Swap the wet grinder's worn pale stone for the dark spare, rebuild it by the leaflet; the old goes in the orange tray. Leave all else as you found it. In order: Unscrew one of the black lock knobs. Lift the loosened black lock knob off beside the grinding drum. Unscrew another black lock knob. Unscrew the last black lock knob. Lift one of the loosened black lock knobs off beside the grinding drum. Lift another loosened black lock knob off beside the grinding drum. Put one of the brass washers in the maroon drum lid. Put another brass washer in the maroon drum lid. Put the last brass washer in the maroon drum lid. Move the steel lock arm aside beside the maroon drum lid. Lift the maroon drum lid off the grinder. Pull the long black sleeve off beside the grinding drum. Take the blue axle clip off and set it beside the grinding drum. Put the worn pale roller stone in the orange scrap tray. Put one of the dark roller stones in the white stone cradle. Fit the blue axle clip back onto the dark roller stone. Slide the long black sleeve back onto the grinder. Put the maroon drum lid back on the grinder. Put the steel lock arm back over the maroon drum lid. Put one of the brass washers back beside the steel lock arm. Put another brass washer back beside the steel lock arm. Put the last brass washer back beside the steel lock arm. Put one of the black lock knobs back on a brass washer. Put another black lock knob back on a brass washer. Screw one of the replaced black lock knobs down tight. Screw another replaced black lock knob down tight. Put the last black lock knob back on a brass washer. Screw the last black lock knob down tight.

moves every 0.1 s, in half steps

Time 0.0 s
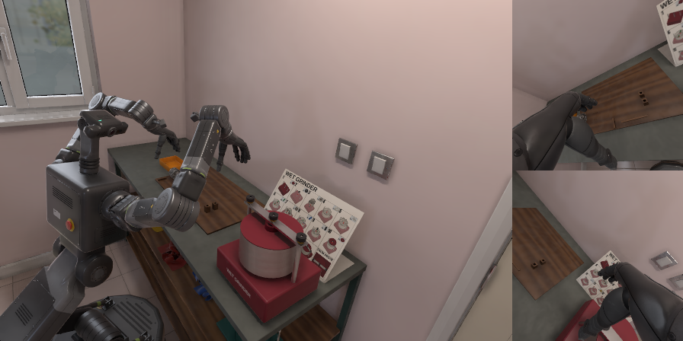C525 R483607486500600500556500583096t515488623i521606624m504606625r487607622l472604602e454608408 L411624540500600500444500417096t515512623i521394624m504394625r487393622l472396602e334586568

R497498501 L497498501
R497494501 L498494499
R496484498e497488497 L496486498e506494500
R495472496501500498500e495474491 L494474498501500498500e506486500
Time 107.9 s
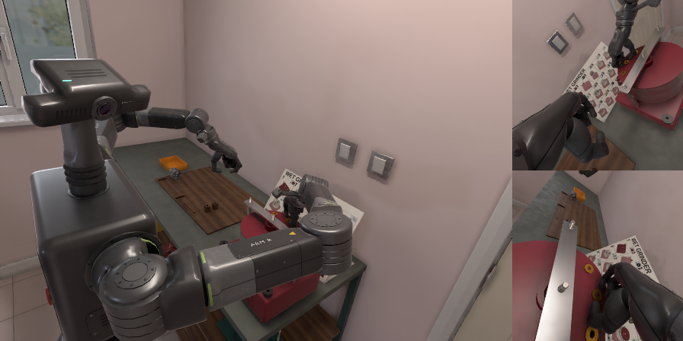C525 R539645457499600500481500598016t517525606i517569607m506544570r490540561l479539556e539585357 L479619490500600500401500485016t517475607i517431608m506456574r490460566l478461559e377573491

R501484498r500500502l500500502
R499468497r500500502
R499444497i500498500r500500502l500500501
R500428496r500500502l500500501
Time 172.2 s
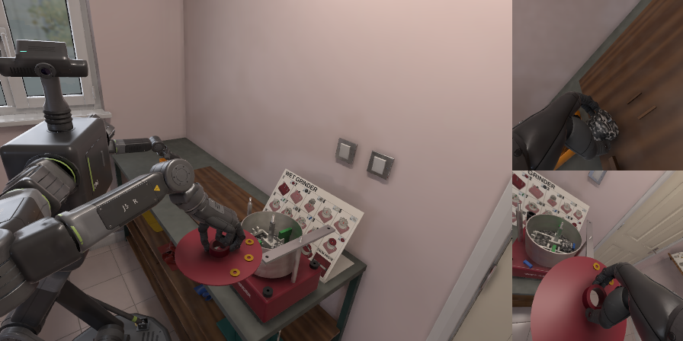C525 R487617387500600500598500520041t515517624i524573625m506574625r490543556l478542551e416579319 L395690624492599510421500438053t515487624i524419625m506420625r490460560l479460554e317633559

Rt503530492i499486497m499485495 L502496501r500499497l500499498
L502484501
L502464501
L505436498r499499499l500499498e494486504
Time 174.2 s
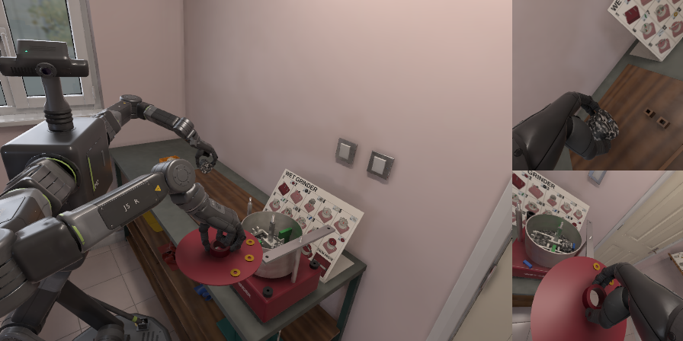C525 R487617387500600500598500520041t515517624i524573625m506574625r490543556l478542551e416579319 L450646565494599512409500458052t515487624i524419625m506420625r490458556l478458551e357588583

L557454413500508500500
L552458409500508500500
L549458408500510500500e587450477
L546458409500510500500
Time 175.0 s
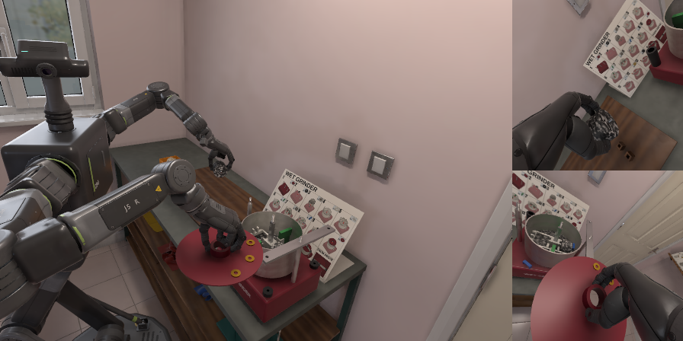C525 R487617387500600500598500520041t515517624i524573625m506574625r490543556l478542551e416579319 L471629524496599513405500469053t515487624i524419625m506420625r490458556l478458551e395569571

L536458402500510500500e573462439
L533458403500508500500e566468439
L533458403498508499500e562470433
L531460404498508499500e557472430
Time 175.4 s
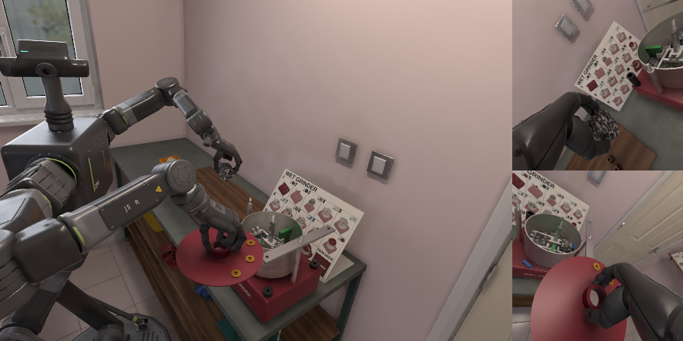C525 R487617387500600500598500520041t515517624i524573625m506574625r490543556l478542551e416579319 L479622505496599513403499475052t515487624i524419625m507420625r490458556l478458551e411561557

L528460406501508498500e551474428
L524464419501508498500e542480435
L519472439498506499500e529488449
L509480467
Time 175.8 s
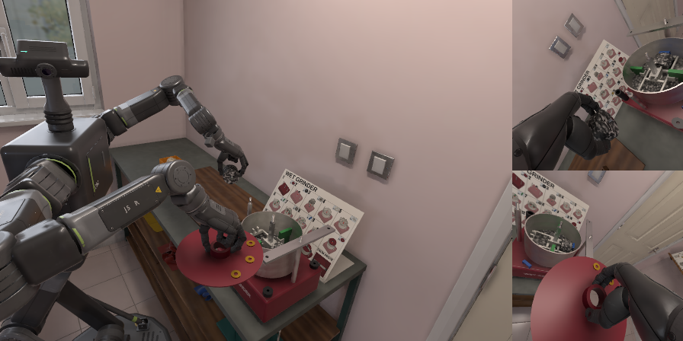C525 R487617387500600500598500520041t515517624i524573625m506574625r490543556l478542551e416579319 L485615486497599513402500480052t515487624i524419625m507420625r490458556l478458551e420557543

hold
hold
hold
hold
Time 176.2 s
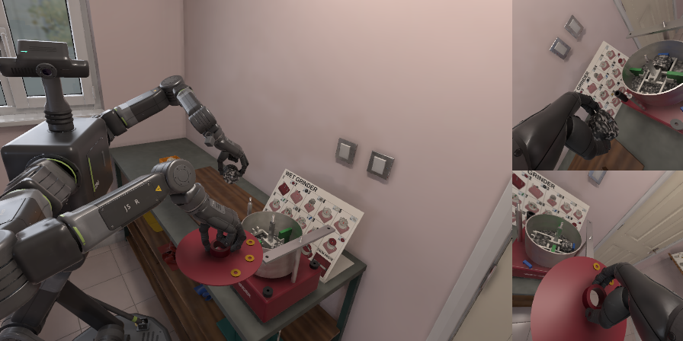C525 R487617387500600500598500520041t515517624i524573625m506574625r490543556l478542551e416579319 L485615485497599513402500480052t515487624i524419625m507420625r490458556l478458551e421557542

hold
L496496500
L493496501
hold
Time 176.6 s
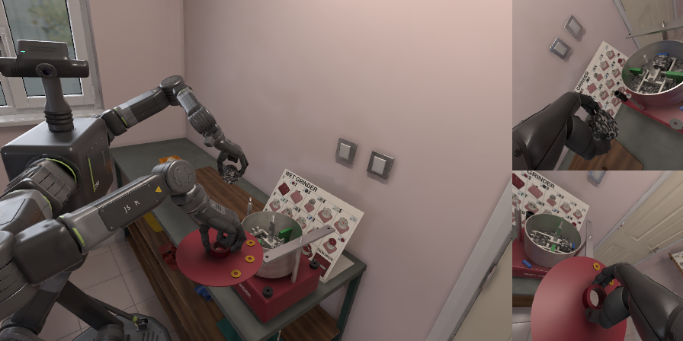C525 R487617387500600500598500520041t515517624i524573625m506574625r490543556l478542551e416579319 L485615485497599513402500480052t515487624i524419625m507420625r490458556l478458551e420557542

hold
hold
hold
B500499501
Ri498485496m500485495 B501494504
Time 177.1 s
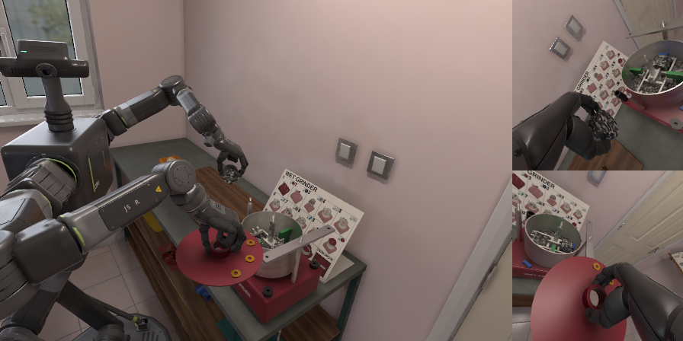C525 R487617387500600500598500520041t515517624i524573625m506574625r490543556l478542551e416579319 L485615485497599513402500480052t515487624i524419625m507420625r490458556l478458551e420556542

L497494501502500501500 B503487508
B505480513
L500496494 B507473518
B509466522
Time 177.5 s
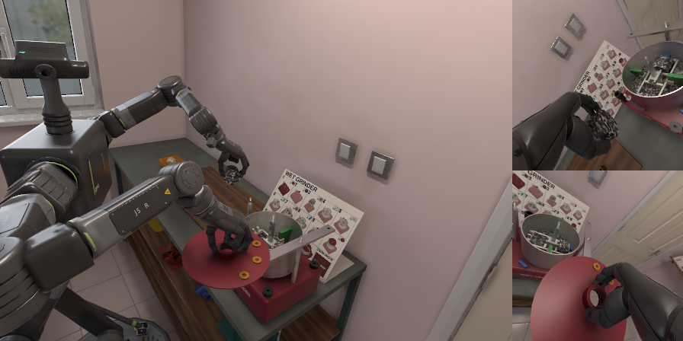C525 R493617385500600499597500524041t515517624i524573625m506574625r490543556l478542551e425579313 L486615483497599513403500477052t515487624i524419625m507420625r490458556l478458551e421556536

B510460526
B511455529
B513450532
B514447535
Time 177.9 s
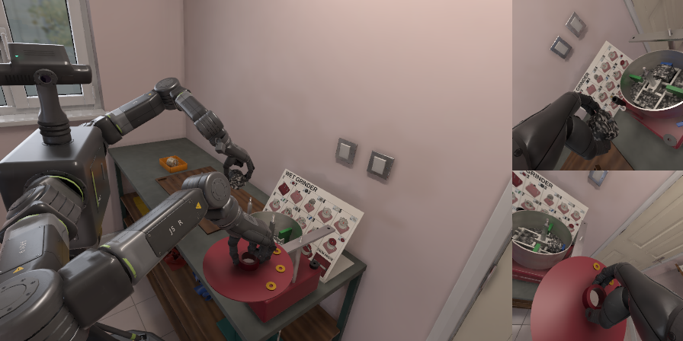C525 R505617378500600500595500531041t515517624i524573625m506574625r490543556l478542551e445579301 L491615476496599513405500469052t515487624i524419625m507420625r490458556l478458551e422556522

B514445536
Lt503463490 B515444537
B515443537
B515443538
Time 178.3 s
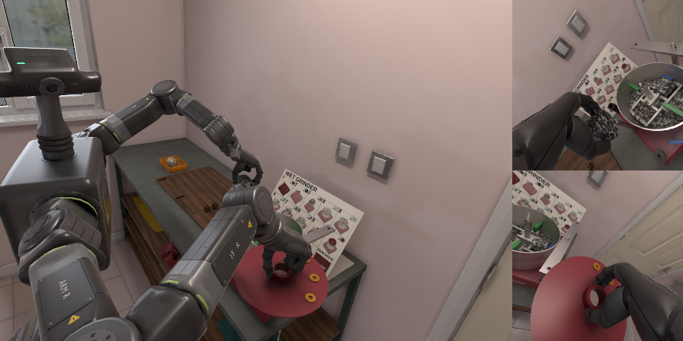C525 R526617370500600500590500543041t515517624i524573625m506574625r490543556l478542551e473579288 L500615465494599513409500457052t515487624i524419625m507420625r490458556l478458551e424556505

B514445537
B514447535
B513450533
B512454530
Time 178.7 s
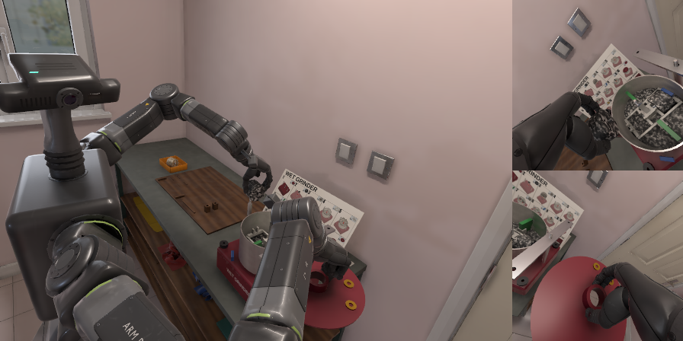C525 R545617366500600500585500553041t515517624i524573625m506574625r490543556l478542551e501579279 L508615458492599512415500448052t515487624i524419625m507420625r490458556l478458551e428556489

B511458528
B509464524
B507470519
B505477514
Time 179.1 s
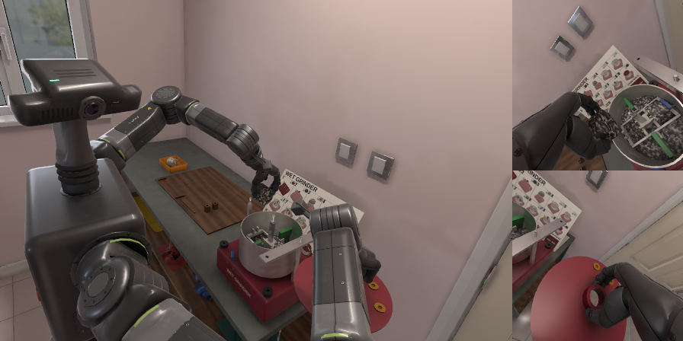C525 R558617365500600500581500559041t515517624i524573625m506574625r490543556l478542551e521579274 L515615453491599511419500442052t515487624i524419625m507420625r490458556l478458551e432556479

B504484510
B502492506
hold
hold
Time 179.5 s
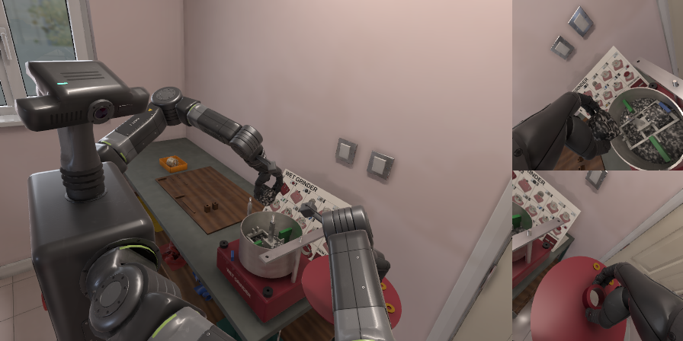C525 R561617365500600500580500561041t515517624i524573625m506574625r490543556l478542551e526578273 L516615452491599511420500440052t515487624i524419625m507420625r490458556l478458551e433556476

hold
hold
hold
hold
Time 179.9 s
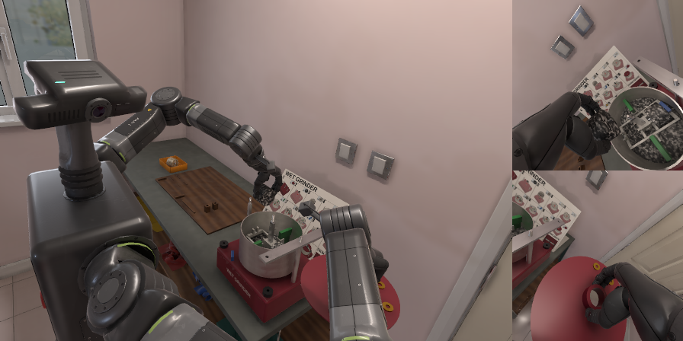C525 R561617365500600500580500560041t515517624i524573625m506574625r490543556l478542551e526579273 L516615452491599511420500440052t515487624i524419625m507420625r490458556l478458551e434556476

Lt504463491
hold
hold
hold
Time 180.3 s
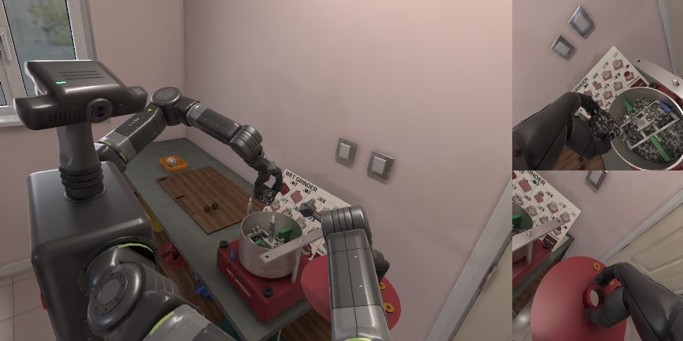C525 R561617365500600500580500560041t515517624i524573625m506574625r490543556l478542551e526579273 L516615452491599511420500440053t516487624i524419625m507420625r490458556l478458551e434556476

L500522506500498500500
L501552513
L501580513500498500500
L500592511501498498500e519542508
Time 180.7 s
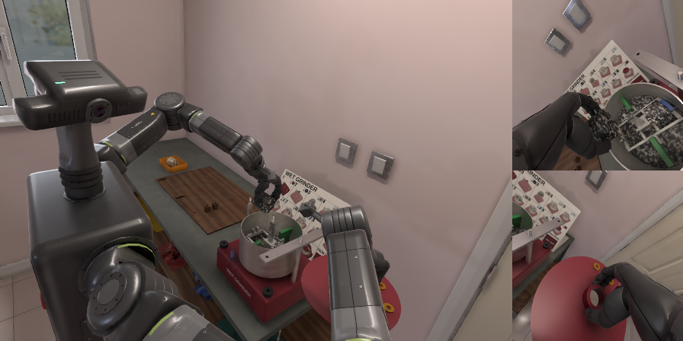C525 R561617365500600500580500560041t515517624i524573625m506574625r490543556l478542551e526579273 L517625454491599511421500439053t516487625i524419625m507420625r490458556l478458551e435562478

L498598506e522544505
L496590500e520546504
L496568498e516538502
L496548498e513526499
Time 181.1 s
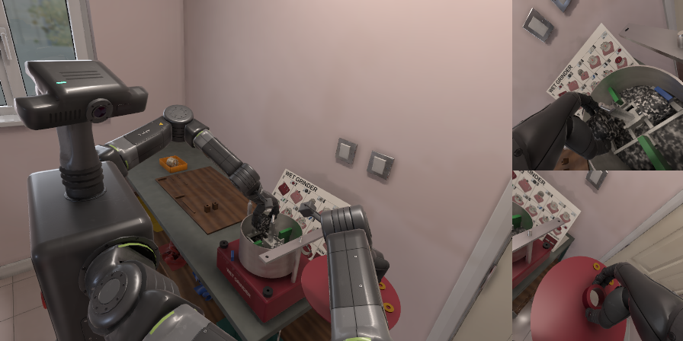C525 R561617365500600500580500560041t515517624i524573625m506574625r490543556l478542551e526579273 L517644455491599511421500439053t516487625i524419625m507420625r490458556l478458551e440572479

L497532501
L496530500
L497528501
L497526501
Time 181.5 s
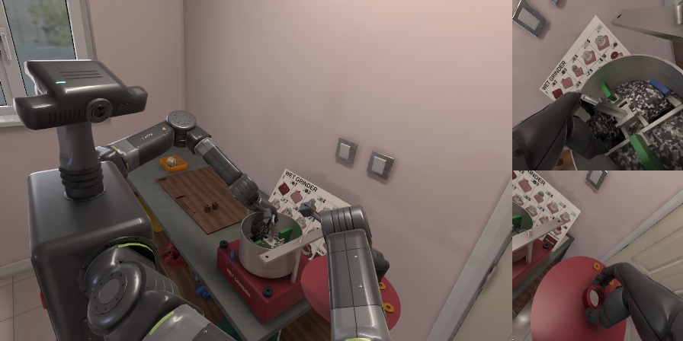C525 R561617365500600500580500560041t515517624i524573625m506574625r490543556l478542551e526579273 L517653455491599511421500439053t516487625i524419625m507420625r490458556l478458551e441576479

L497514501
hold
hold
hold
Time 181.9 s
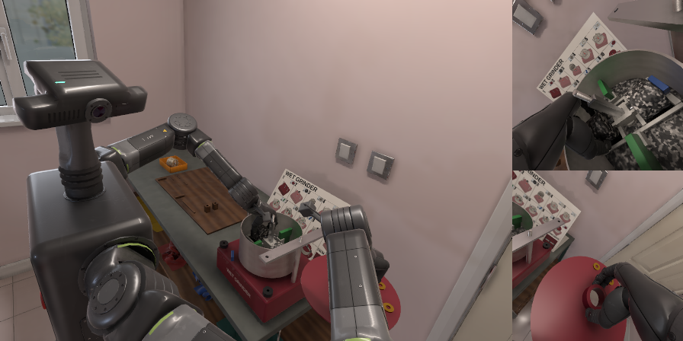C525 R561617365500600500580500560041t515517624i524573625m506574625r490543556l478542551e526579273 L517656455492599511421500439053t516488625i524420625m507420625r490458556l478458551e442577479

L497502501
L497508501
L498512499
L498514499t502471494i498514498m499513497
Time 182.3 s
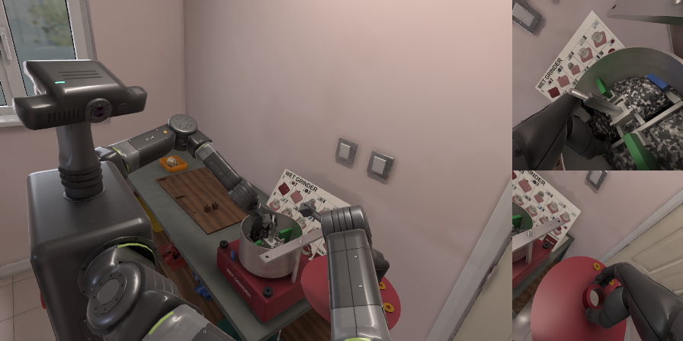C525 R561617365500600500580500560041t515517624i524573625m506574625r490543556l478542551e526579273 L517658455492599511421500439053t515488625i524420625m507421625r490458556l478458551e442579479

Rt502530492i497485496m501485495 Lt500490499i499505499m500505499
L497500501500502500500t500501500i500499500m500499500
Lt501501500i501499500
Lt501501500i500498500m500498500
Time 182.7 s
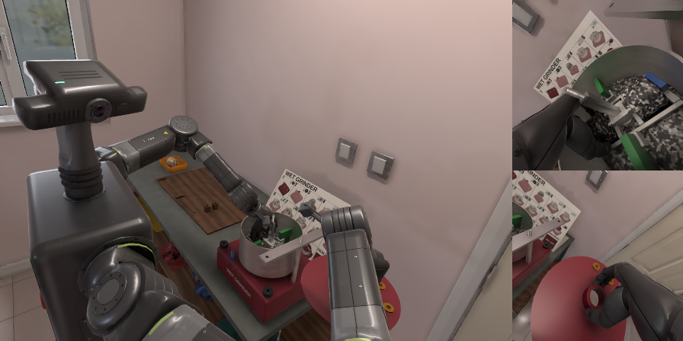C525 R561617365500600500580500560041t515517625i523573625m507574625r490543556l478542551e526579273 L517659455492599511420500440057t515490625i524419625m507419625r490458556l478458551e442579479

Lt501501500i500497500m500498500
Lt500505500i500494500m500494500r500501501l500501501
Lt500510499i500490500m500489500r500503503
Lt500507500i500493500m500492500r500502506l501502505
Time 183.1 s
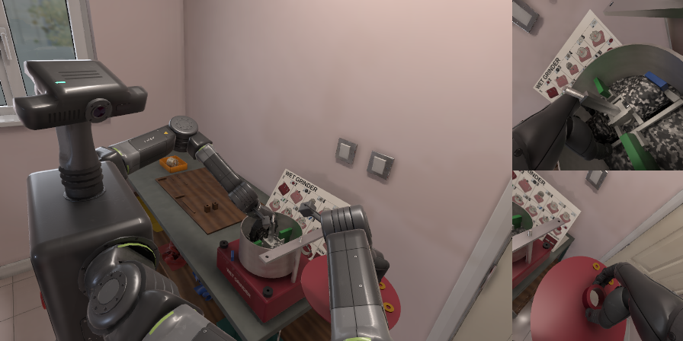C525 R561617365500600500580500560041t515517625i523573625m507574625r490543556l478542551e526579273 L517659455492599511420500440067t515495624i524412625m507413625r490459557l478459552e442580479

Lt500503500i500497500m500497500l501501504
L496494500t500499500
L496482500t500498500r500500502l500500502
L497466501r500500502e494476500
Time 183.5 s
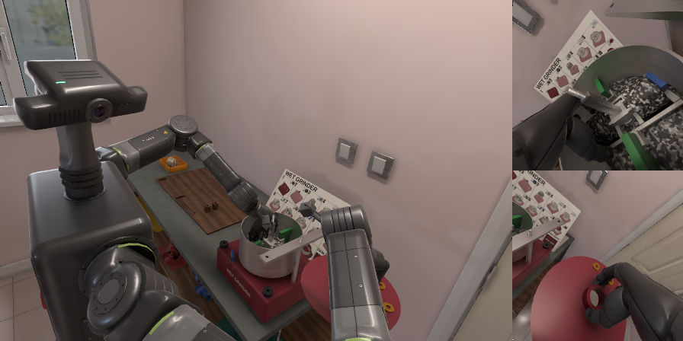C525 R561617365500600500580500560041t515517625i523573625m507574625r490543556l478542551e526579273 L517658455492599511420500440073t515498624i524409625m507410625r490460562l479460556e442579479

L498452499r500500502l500500502e495468496
L498436499r500500502l500500502e490464498
L496414500r500500502e484454498
L490404498498494499500r500500502l500500502e480448496
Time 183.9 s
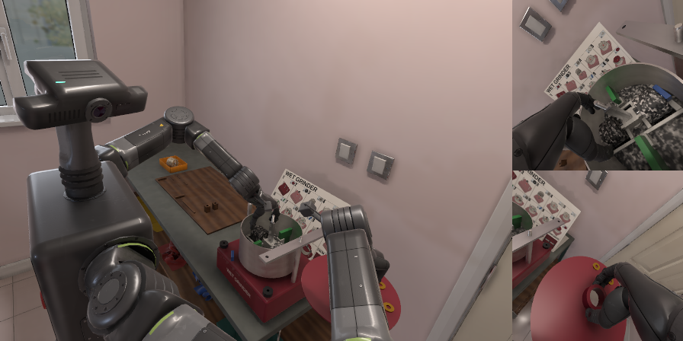C525 R561617365500600500580500560041t515517625i523573625m507574625r490543556l478542551e526579273 L517644455492599511420500440073t515497624i524409625m507410625r490460565l478460558e439570479

L471420490495478496500e479458498
L449444481493460491500e481468499
L423472473489438485500e487480499
L406496466486422481500e496492500
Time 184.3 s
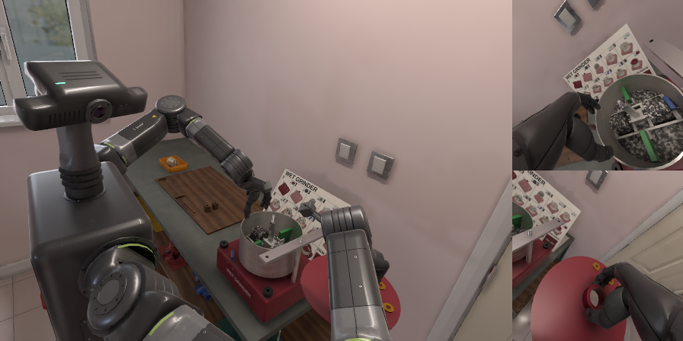C525 R561617365500600500580500560041t515517625i523573625m507574625r490543556l478542551e526579273 L507631451497600504441501419073t515497624i524409625m507410625r490460566l478460559e435563478

L400504464485416479500e501498498
L404512465486420481500e505504498
L417530470487430484500e514518497
L438552477490446487500
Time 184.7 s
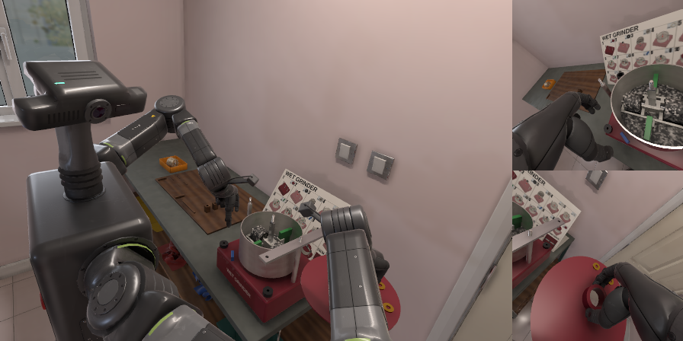C525 R561617365500600500580500560041t515517625i523573625m507574625r490543556l478542551e526579273 L488634443513599496495497400073t515497624i524409625m507410625r490460566l478460559e435564479

L464578487493470495500
L484594496
L494588498
L496564498e522536494
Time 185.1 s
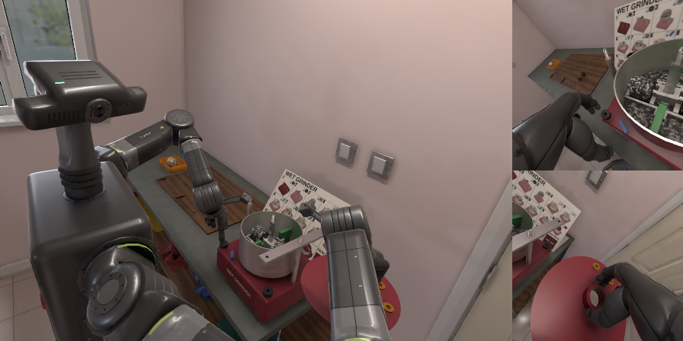C525 R561617365500600500580500560041t515517625i523573625m507574625r490543556l478542551e526579273 L484652441515599495508494401073t515497624i524409625m507410625r490460566l478460559e441576479

L496532500
hold
hold
hold
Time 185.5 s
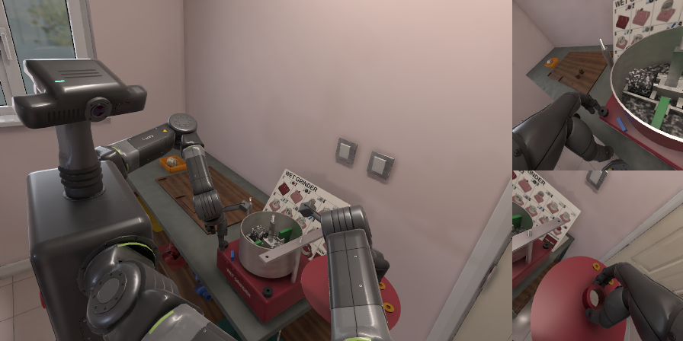C525 R561617365500600500580500560041t515517625i523573625m507574625r490543556l478542551e526578273 L483657441515599495508494401073t515497624i524409625m507410625r490460566l478460559e442578479

hold
hold
L499498502
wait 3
Rt503530492i499486497m499485495 Li499499500m500502500
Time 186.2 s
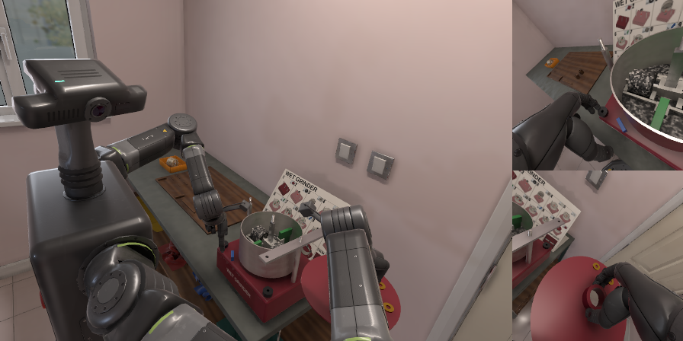C525 R561617365500600500580500560041t515517625i523573625m507574625r490543556l478542551e526578273 L484657441515599495508494401073t515497624i524409625m507410625r490460566l478460559e442578479

Lt500504500i497495500m499516495
Lt500510500i494489500m498535479
Lt500513499i493487498m499542458
Lt500511499i494491498m501529456
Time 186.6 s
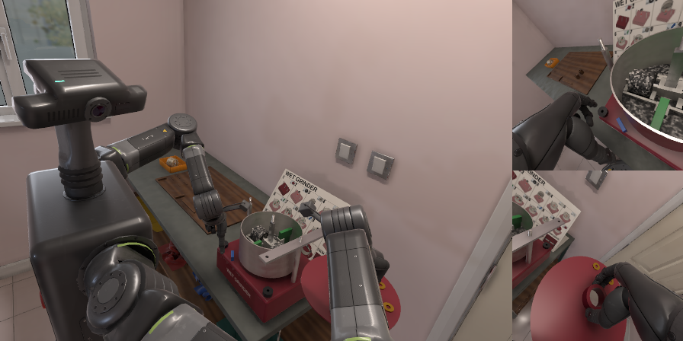C525 R561617365500600500580500560041t515517625i524573625m507574625r490543556l478542551e526578273 L484657441515599495508494401070t515506624i519398625m505445604r490460566l478460559e442578479

hold
hold
Lm500500497
Lt500496501i500501500m500500499
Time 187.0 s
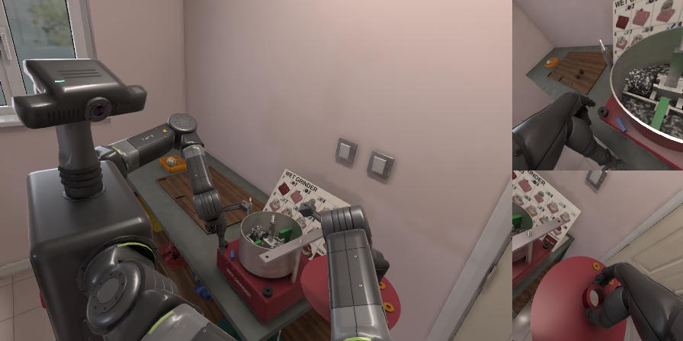C525 R561617365500600500580500560041t515517625i524573625m507574625r490543556l478542551e526578273 L484657441515599495508494401072t515512623i515394624m506456575r490460566l478460559e442578479

L499502502t500491502i500506502
L502504501t500486501i500511501
L504506500t500487500i500515501
L506506500t500490500i500512500
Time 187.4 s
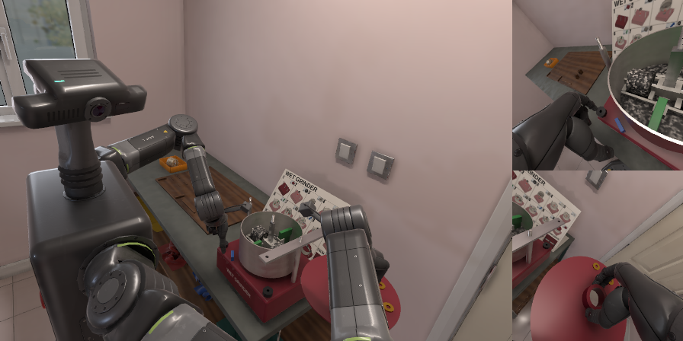C525 R561617365500600500580500560041t515517625i524573625m507574625r490543556l478542551e526578273 L485658441515599495508494401049t515497624i515409625m506456575r490460566l478460559e442578478

L506506502t500490500i500511500
L504506502t500487500i500512500
L504506502t500497500i500502500
L506506500t501486499i501513499m500500498r500500498l501500499
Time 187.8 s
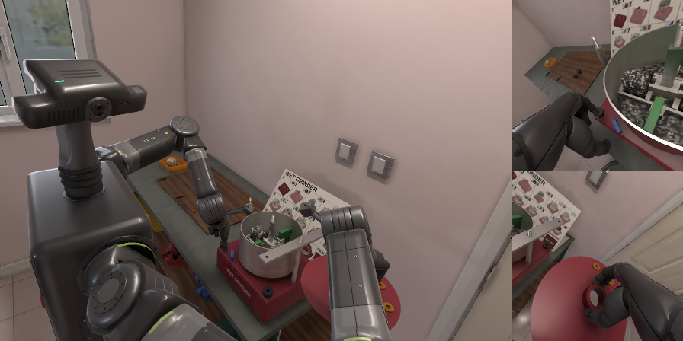C525 R561617365500600500580500560041t515517625i524573625m507574625r490543556l478542551e526578273 L486659441515599495508494401034t515487625i515419626m506456575r490460566l478460559e443580478

L506506500t500499500i500503500m500500499r500499500l501501500
L506506500t500498500i500504500r500500501
L506506502501500498500t499502500m500500501r500500501
L504506502i499500500
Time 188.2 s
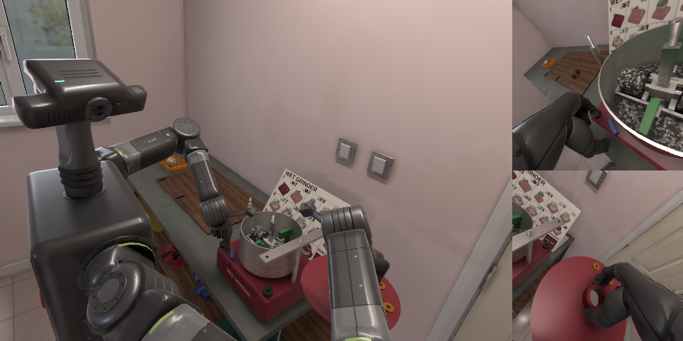C525 R561617365500600500580500560041t515517625i524573625m507574625r490543556l478542551e526578273 L488661441516599496508494401029t515484624i516423625m506456574r490460566l479461560e444581477

L504506500
L506506500
L506506500
L506506502
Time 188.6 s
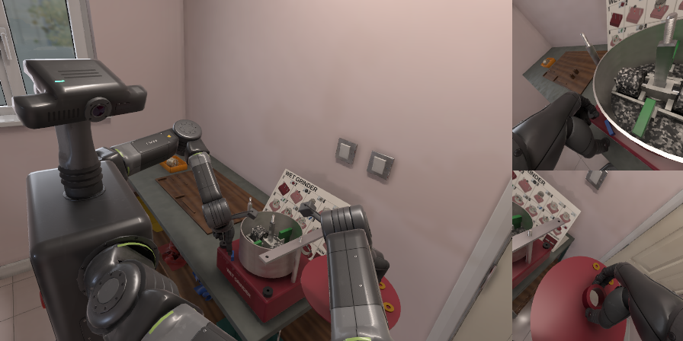C525 R561617365500600500580500560041t515517625i524573625m507574625r490543556l478542551e526578273 L490663441516599495508494401029t515483624i515423625m506456574r490460566l479461559e446582477

L504506502
L504506500
L504508500
L504510502
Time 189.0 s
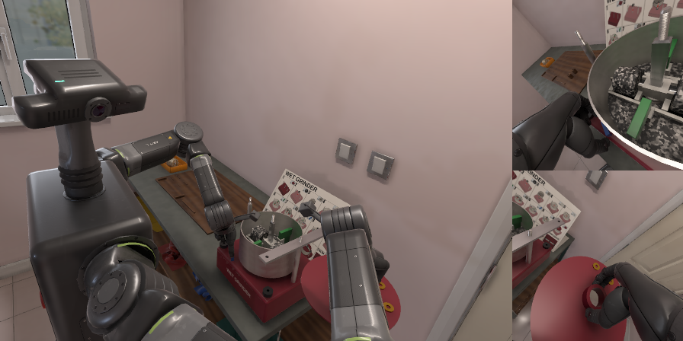C525 R561617365500600500580500560041t515517625i524573625m507574625r490543556l478542551e526578273 L492665441516599495508494401029t515483624i515423625m506456574r490460566l479461559e447583476

L501516503
L499520502
L498522499
L498522499e510512491
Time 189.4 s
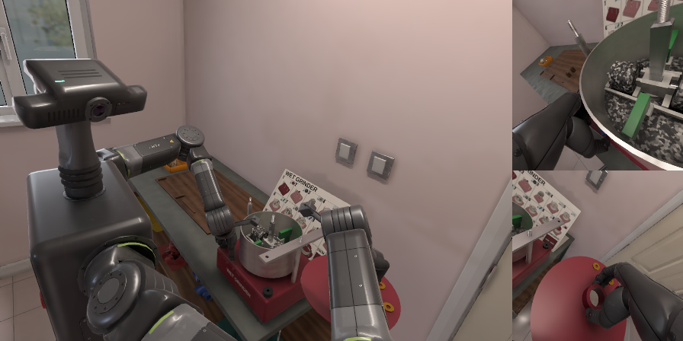C525 R561617365500600500580500560041t515517625i524573625m507574625r490543556l478542551e526578273 L492670441516599495508494401029t515483624i515423625m506456574r490460566l479461559e447587476

L497516501
hold
L496498500
Lt500499500i500501500
Lt500495500i500505500
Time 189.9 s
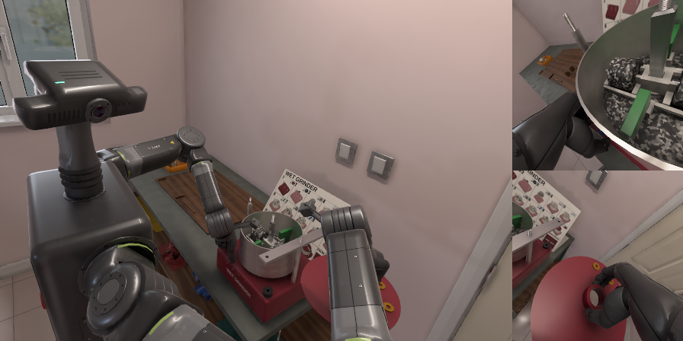C525 R561617365500600500580500560041t515517625i524573625m507574625r490543556l478542551e526579273 L492672441516599495508494401029t515483624i515423625m506456574r490460566l479461559e448587475

Rt504530492i498485497
Lt500495500i500505500
Lt500496500i500505500
Lt500496500i500505500
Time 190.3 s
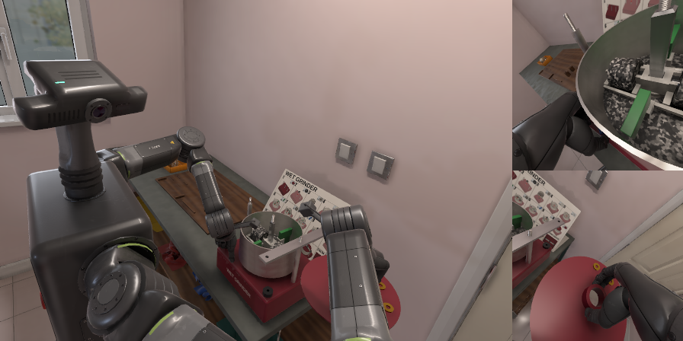C525 R561617365500600500580500560041t516517625i524573626m507574625r490543556l478542551e526579273 L492672441516599495508494401020t515478624i515429625m506456574r490460566l479461559e448587475

Lt500496500i500505500
Lt500498499i500503499
Lt502482495i503518494m500500498r500500498l500499499
Lt503467488i505532487m500500497r500500497l500500497
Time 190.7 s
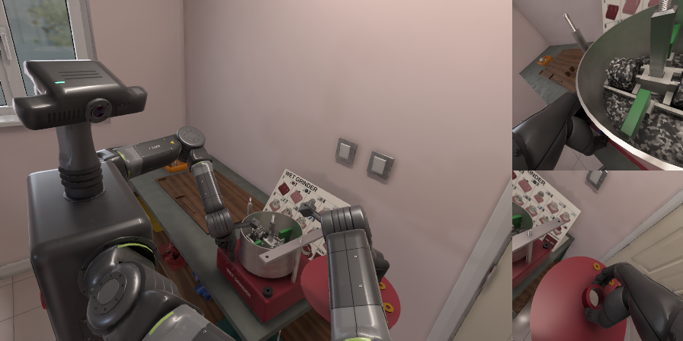C525 R561617365500600500580500560041t516517625i524573626m507574625r490543556l478542551e526579273 L492672441516599495508494401017t515476624i515432625m506456574r490460566l479461559e448587475

Lt505460483i507538482m500500497l501500497
Lm500500497r500500497l501500497
Lm500500497r500500497l501499497
Lm500500497
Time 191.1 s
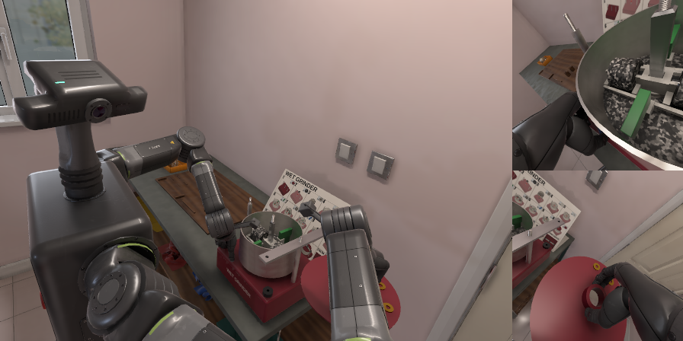C525 R561617365500600500580500560041t516517625i524573626m507574625r490543556l478542551e526579273 L492672441516599495508494401015t515474624i515433625m506456569r490460561l479460555e448587475

Lm500500497r500500497l500500498
Lm500500497l500500498
L497486501m500500497r500499497l500500498
L497468501
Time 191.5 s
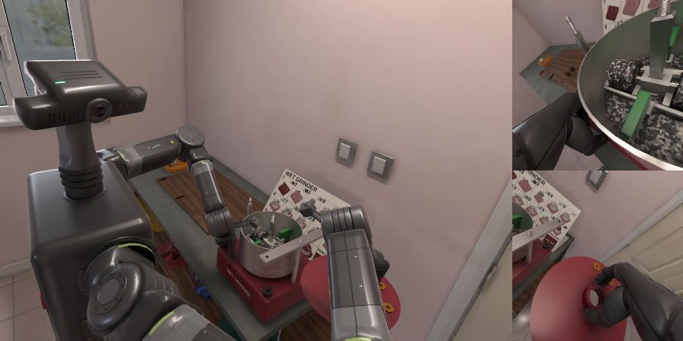C525 R561617365500600500580500560041t516517625i524573626m507574625r490543556l478542551e526579273 L492671441516599495508494401015t516474624i515433625m506456566r490460559l479460553e448587475

Rt501530492m499485495 L497442501m500500497r500499498l500499499
L498418499e485448505
L496402498m500499498r499499499l500499499e482436501
L496396500e478436500
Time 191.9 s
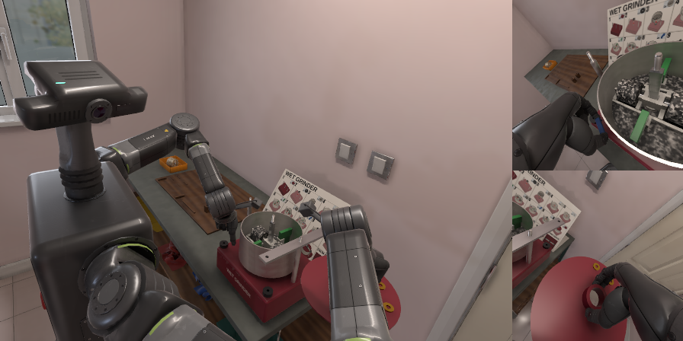C525 R561617365500600500580500560041t515517625i524573626m506574625r490543556l478542551e526579273 L492651441516599496508494401015t516474624i515433625m506456563r490459557l479459552e444576476

L497394501e477438497
L497392501t504461483r500499499l500499499
L499410502499510502500
L502434505499526502500
